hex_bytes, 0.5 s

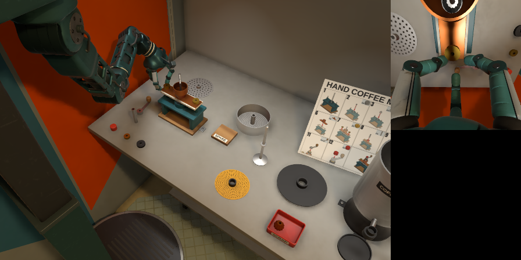R -160 871 1022, 9 99 -6, -92 6 -39, 35, tips 0 -26 152, 22 13 152, -22 13 152. Base. Camera 1774, -2 75 66, 100 2 0

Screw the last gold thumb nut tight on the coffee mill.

9427A2823800800800C4A80080F7F581180580C8008008008038007FF
